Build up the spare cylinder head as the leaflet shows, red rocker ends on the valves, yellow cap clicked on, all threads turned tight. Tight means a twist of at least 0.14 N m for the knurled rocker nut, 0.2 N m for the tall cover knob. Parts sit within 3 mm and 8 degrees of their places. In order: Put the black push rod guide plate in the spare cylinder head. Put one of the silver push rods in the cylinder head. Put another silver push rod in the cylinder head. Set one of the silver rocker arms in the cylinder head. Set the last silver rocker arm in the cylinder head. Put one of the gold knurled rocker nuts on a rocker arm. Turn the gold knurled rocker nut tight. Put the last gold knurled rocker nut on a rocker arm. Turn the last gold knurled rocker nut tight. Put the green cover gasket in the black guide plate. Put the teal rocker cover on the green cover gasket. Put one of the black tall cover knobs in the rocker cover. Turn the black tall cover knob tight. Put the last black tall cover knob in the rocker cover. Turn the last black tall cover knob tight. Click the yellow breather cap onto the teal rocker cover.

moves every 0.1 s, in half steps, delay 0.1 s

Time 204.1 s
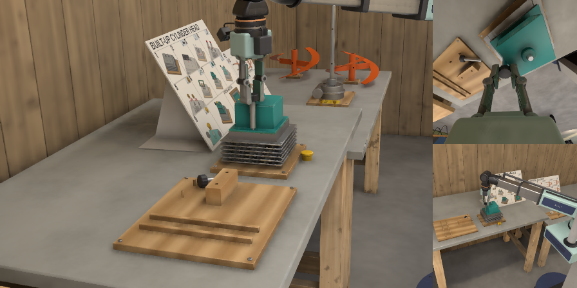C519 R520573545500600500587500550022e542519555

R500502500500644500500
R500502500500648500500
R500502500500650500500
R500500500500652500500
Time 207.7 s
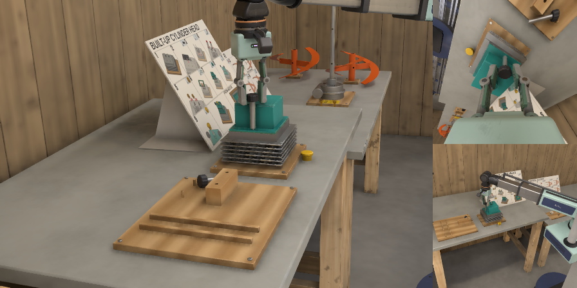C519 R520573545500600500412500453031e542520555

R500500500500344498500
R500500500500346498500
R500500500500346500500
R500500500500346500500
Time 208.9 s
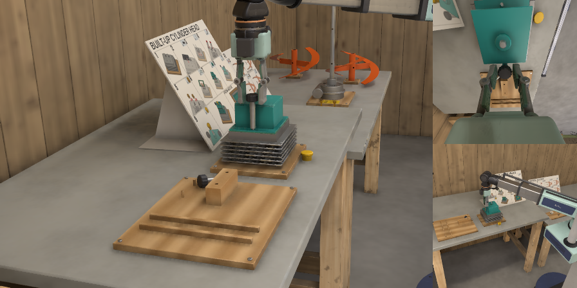C519 R520573545500600500599500485031e542520555

R500500500500344500500
R500500500500344500500
R500500500500344500500
R500500500500344500500
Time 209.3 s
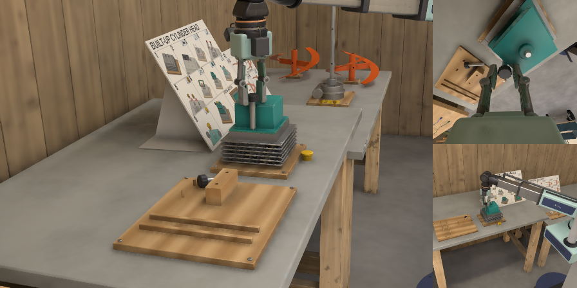C519 R520573545500600500577500563031e542520555

R500500500500348500500
R500500500500368500500
R500500500500394500500
R500500500500432500500
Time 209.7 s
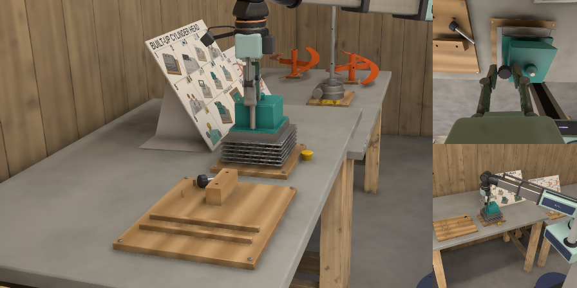C519 R520573545500600500518500598031e542520555

hold
hold
R500500500500496500469
hold
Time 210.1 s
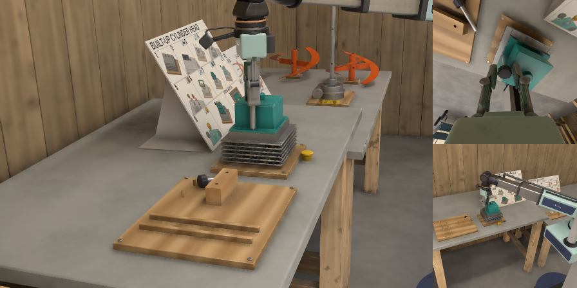C519 R520573545500600500488500599031e542520555

hold
hold
hold
hold
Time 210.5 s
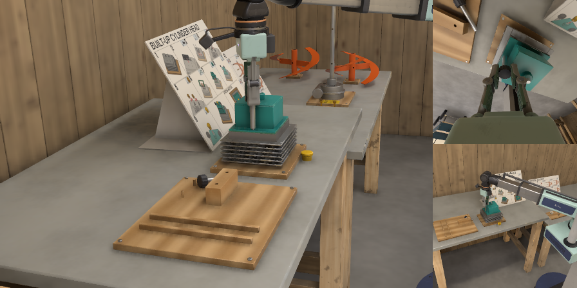C519 R520573545500600500488500599022e542520555

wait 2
R500500500500516500500
R500500500500538500500
R500500500500576500500
R500500500500610500500
R500500500500636500500
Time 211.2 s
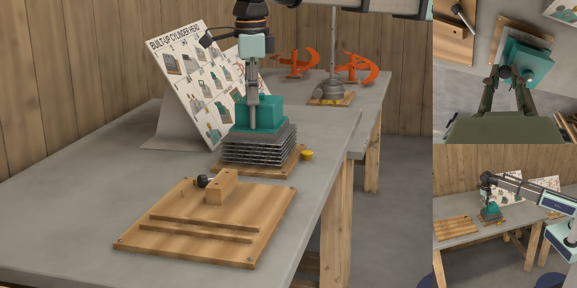C519 R520573545500600500512500599022e542520555

R500500500500648500500
R500500500500652500500
R500500500500654500500
R500500500500654500500
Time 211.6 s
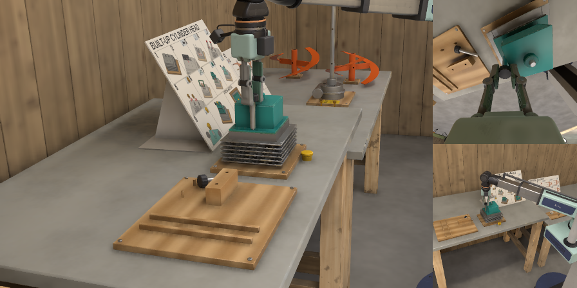C519 R520573545500600500578500562022e542520555

R500500500500656500500
R500500500500656500500
R500500500500656500500
R500500500500656500500
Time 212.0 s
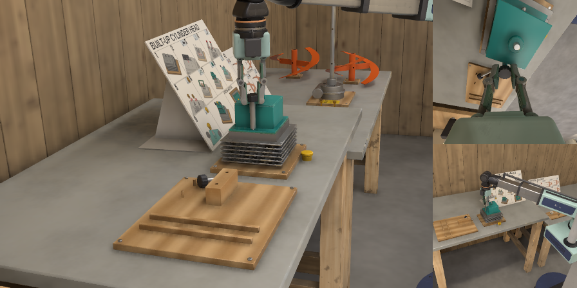C519 R520573545500600500599500484022e542520555

R500500500500654500500
R500500500500654500500
R500500500500654500500
R500500500500656500500
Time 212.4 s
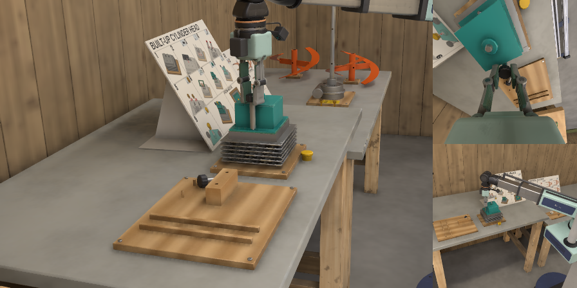C519 R520573545500600500554500416022e542520555

R500500500500656500500
R500500500500656500500
R500498500500656500500
R500498500500656500500
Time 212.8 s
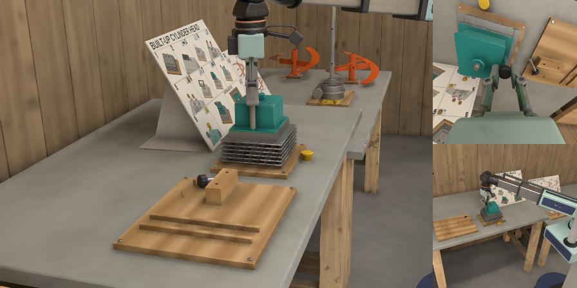C519 R520573545500600500474500403022e542520555

R500498500500656500500
R500498500500654500500
R500498500500654500500
R500498500500656500500
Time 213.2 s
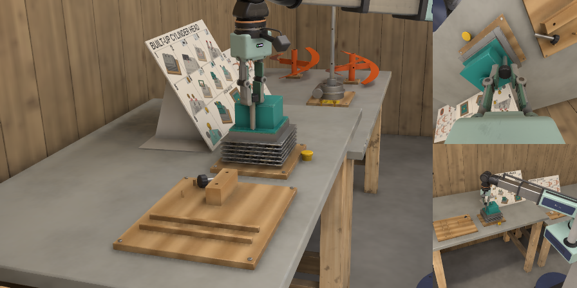C519 R520573545500600500411500454022e542520555

R500498500500656500500
R500498500500656500500
R500498500500652500500
R500498500500632500500
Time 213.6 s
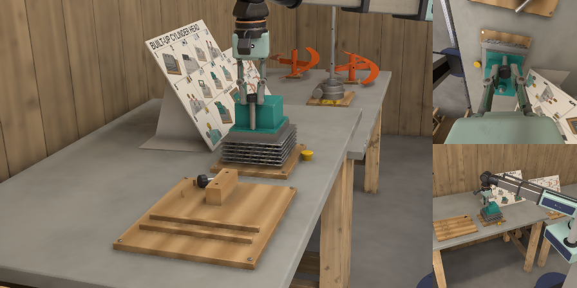C519 R520573545500600500406500535022e542520555

R500498500500606500510
R500498500500568500509
hold
hold
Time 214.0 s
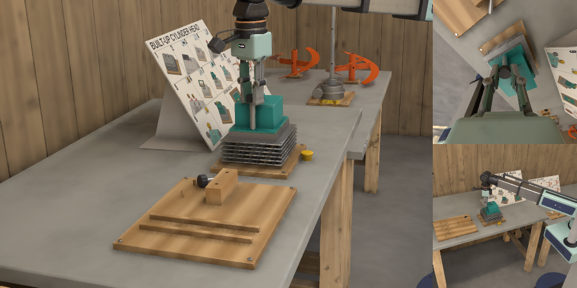C519 R520573545500600500438500579022e542520555

hold
R500498500500502500500
hold
hold
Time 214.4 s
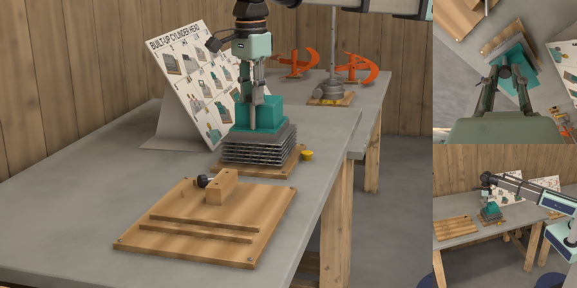C519 R520573545500600500441500581031e542520555

R500500500500498498500
R500502500500484500500
R500502500500462500500
R500502500500424500500
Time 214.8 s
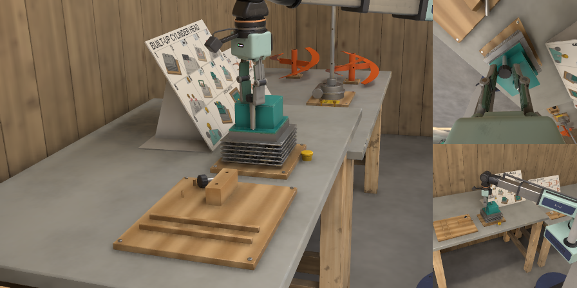C519 R520573545500600500440500580031e542520555

R500500500500390500500
R500500500500364500500
R500500500500352500500
R500500500500348500500
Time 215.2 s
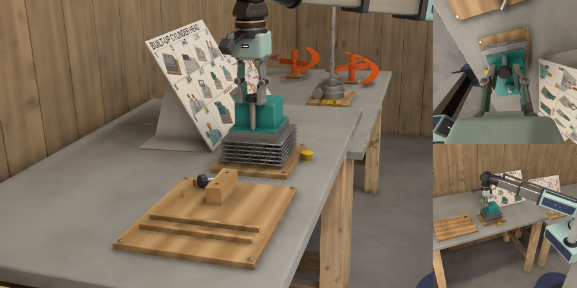C519 R520573545500600500406500533031e542520555

R500500500500346500500
R500500500500346500500
R500500500500344498500
R500500500500344498500
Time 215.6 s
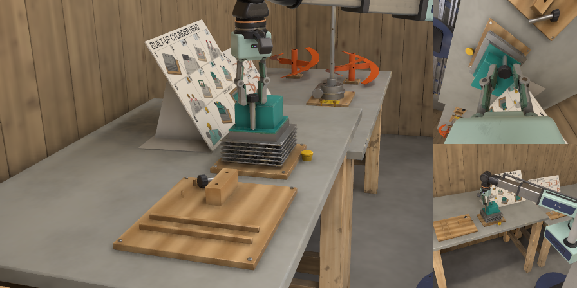C519 R520573545500600500412500453031e542520555

R500500500500344498500
R500500500500346500500
R500500500498346500500
R500500500498346500500
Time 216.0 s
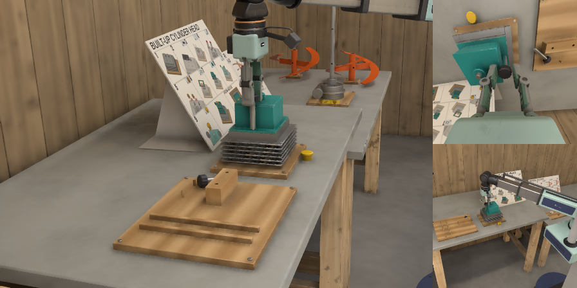C519 R520573545500600500476500403031e542520555

R500500500500344500500
R500500500500344500500
R500500500500344500500
R500500500500344500500
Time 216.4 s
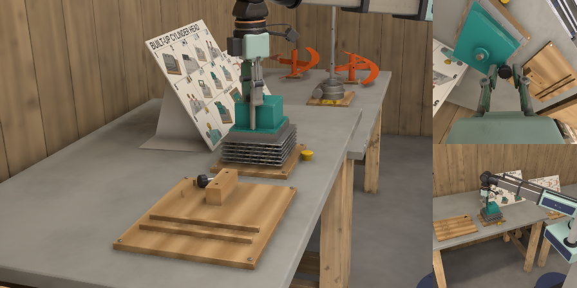C519 R520573545500600500547500412031e542520555

R500500500500346500500
R500500500500346500500
R500500500500346500500
R500500500500344500500
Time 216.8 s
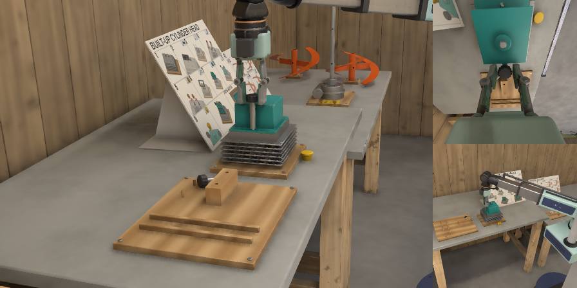C519 R520573545500600500599500485031e542520555

R500500500500344500500
R500500500500344500500
R500500500500344500500
R500500500498344500500
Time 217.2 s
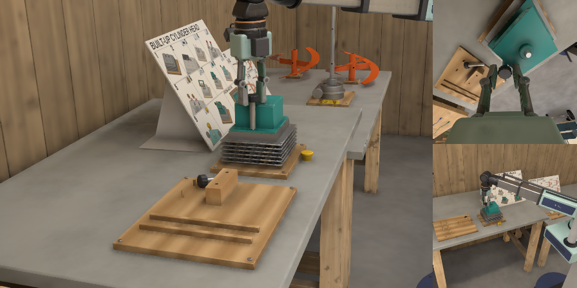C519 R520573545500600500577500563031e542520555

R500500500498350500500
R500500500500368500500
R500500500500394500500
R500500500500432500500
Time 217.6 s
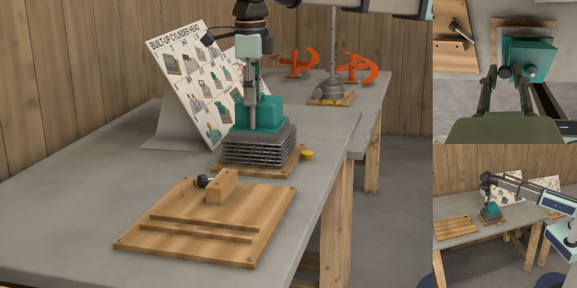C519 R520573545500600500511500599031e542520555

R500500500500464500500
hold
R500500500500494500469
hold
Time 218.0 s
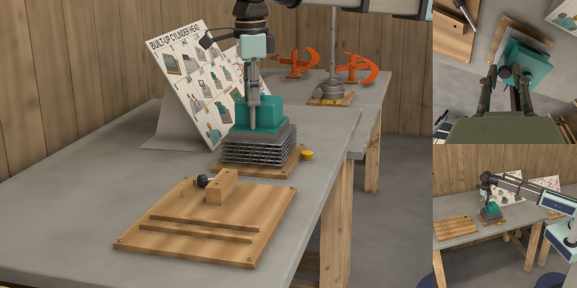C519 R520573545500600500488500599031e542520555

hold
hold
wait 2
R500500500500518500500
R500500500500538500500
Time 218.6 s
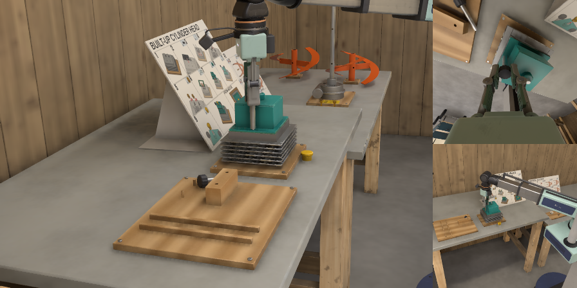C519 R520573545500600500488500599022e542520555

R500500500500576500500
R500500500500610500500
R500500500500636500500
R500500500500648500500
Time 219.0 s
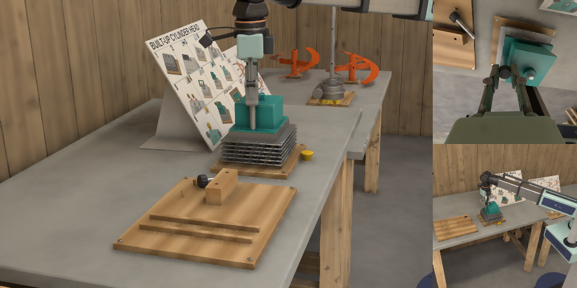C519 R520573545500600500529500596022e542520555

R500500500500654500500
R500500500500654500500
R500500500500656500500
R500500500500656500500
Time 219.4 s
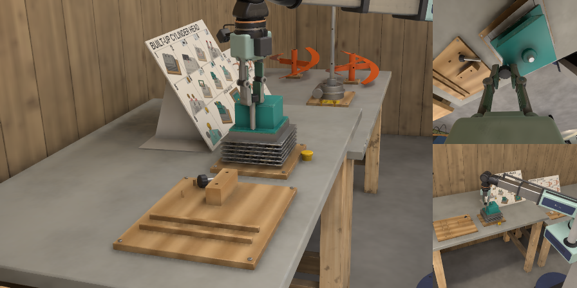C519 R520573545500600500584500554022e542520555

R500500500500656500500
R500500500500654500500
R500500500500654500500
R500500500500654500500
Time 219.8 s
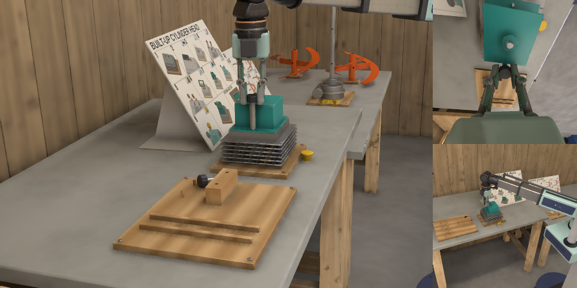C519 R520573545500600500593500464022e543520555

R500500500500656500500
R500500500500656500500
R500500500500656500500
R500500500500656500500
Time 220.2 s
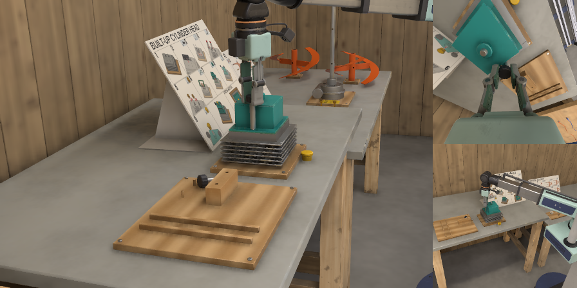C519 R520573545500600500536500407022e543520555

R500500500500656500500
R500500500500656500500
R500500500500656500500
R500500500500654500500
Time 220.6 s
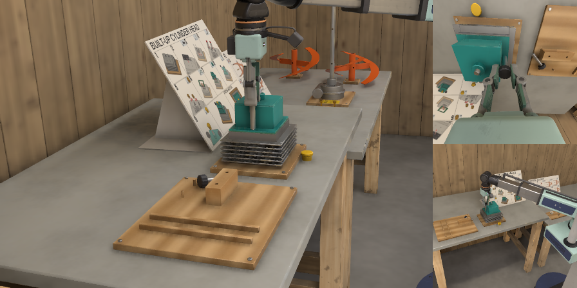C519 R520574545500600500455500411022e542520555

R500500500500654500500
R500500500500654500500
R500498500500656500500
R500498500500656500500
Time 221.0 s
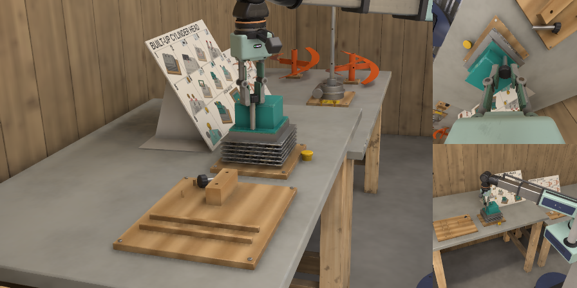C519 R520574545500600500404500473022e542520555

R500498500500656500500
R500498500500652500500
R500498500500632500500
R500498500500606500510
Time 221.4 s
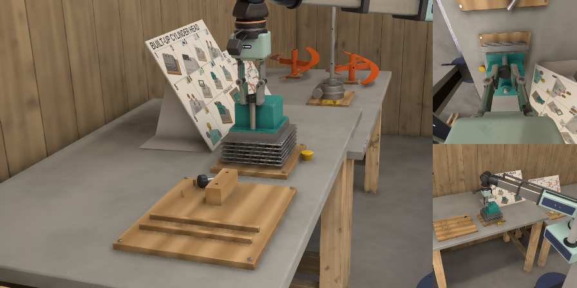C519 R520574545500600500410500544022e542520555

R500498500500568500509
R500498500500538500500
hold
R500500500500502500500
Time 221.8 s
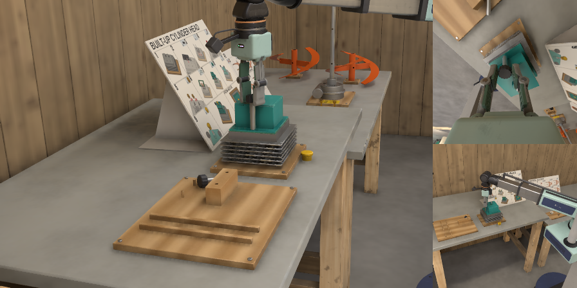C519 R520573545500600500441500580031e542520555

R500502500500484500500
R500502500500462500500
R500502500500426500500
R500502500500390500500
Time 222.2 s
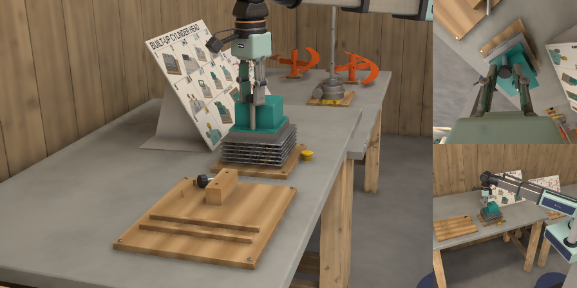C519 R520574545500600500433500574031e542520555

R500500500500364500500
R500500500500352500500
R500500500500348500500
R500500500500346500500
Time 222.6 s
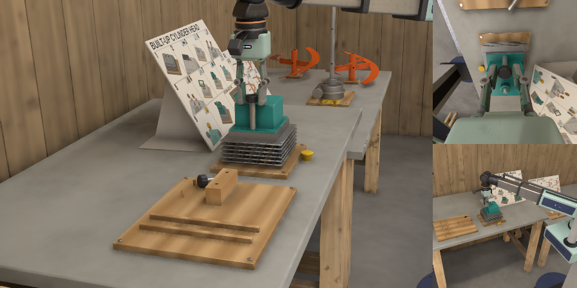C519 R520574545500600500401500513031e542520555

R500500500500344500500
R500500500500344500500
R500500500500344500500
R500500500500346498500
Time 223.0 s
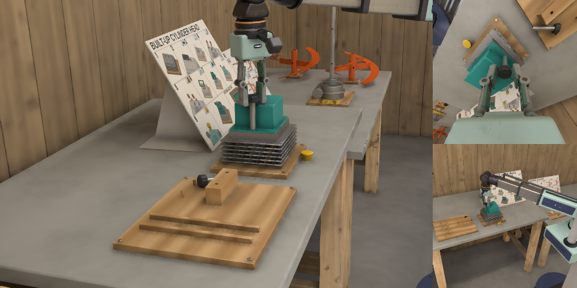C519 R520574545500600500424500435031e542520555

R500500500500346498500
R500500500500346500500
R500500500500344500500
R500500500500344500500
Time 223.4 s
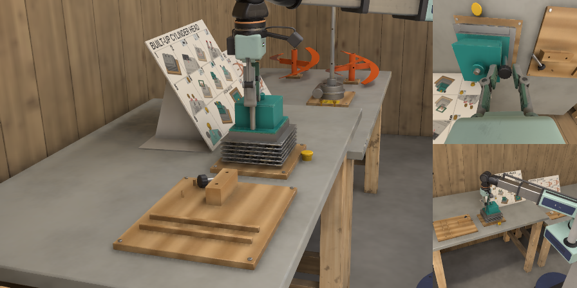C519 R520574545500600500496500400031e542520555

R500500500500344500500
R500500500500344500500
R500500500500344500500
R500500500500346500500
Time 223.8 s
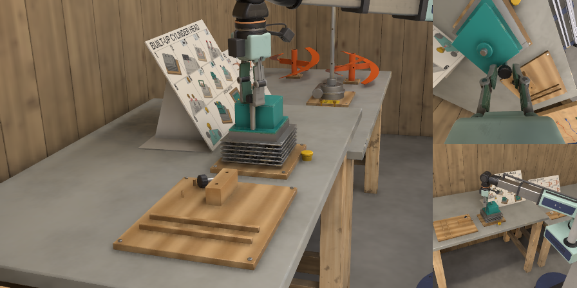C519 R520574545500600500572500430031e542520555

R500500500500346500500
R500500500500346500500
R500500500500344500500
R500500500500344500500
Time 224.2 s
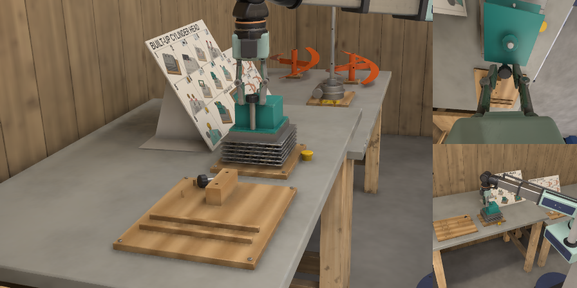C519 R520574545500600500600500506031e542520555

R500500500500344500500
R500500500500344500500
R500500500500346500500
R500500500500350500500
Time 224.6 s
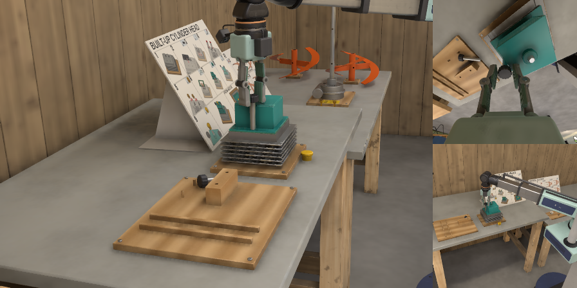C519 R520574545500600500570500571031e542520555

R500500500500368500500
R500500500500394500500
R500500500500432500500
R500500500500462500500
